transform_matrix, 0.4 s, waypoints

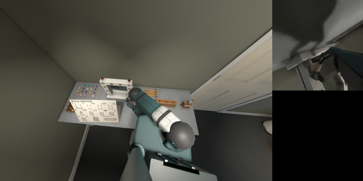R 388 342 69, 95 29 8, -23 88 -42, 29, tips 15 25 124, 21 69 125, 3 69 125. Base. Head 12 62. Camera 1 188 1028, 46 10 -88, 22 -98 0
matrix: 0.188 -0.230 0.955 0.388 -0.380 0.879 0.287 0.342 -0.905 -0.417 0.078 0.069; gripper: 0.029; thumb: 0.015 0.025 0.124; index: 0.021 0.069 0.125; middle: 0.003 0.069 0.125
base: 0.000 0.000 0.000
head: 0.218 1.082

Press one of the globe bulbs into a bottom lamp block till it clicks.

matrix: 0.185 -0.225 0.957 0.396 -0.382 0.880 0.281 0.342 -0.906 -0.417 0.077 0.069; gripper: 0.015; thumb: 0.020 0.057 0.112; index: 0.020 0.048 0.118; middle: 0.004 0.057 0.121
